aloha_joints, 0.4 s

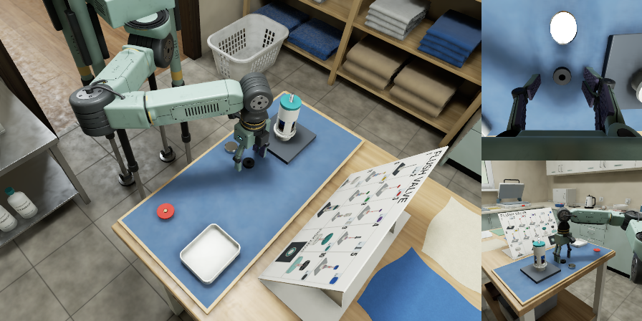R joints 54 101 -80 114 -76 95 -123, 662 33 43, 0 0 -100, -8 100 0, 74. Torso joints 619. Base. Camera 1074 -384 804, -44 41 -80, 64 77 5
[0.944, 1.761, -1.395, 1.991, -1.326, 1.649, -2.151, 0.62, 0.619, 0.000, 0.000, 0.000]

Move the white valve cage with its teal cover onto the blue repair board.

[0.937, 1.853, -1.221, 1.972, -1.256, 1.700, -2.215, 0.62, 0.619, 0.000, 0.000, 0.000]
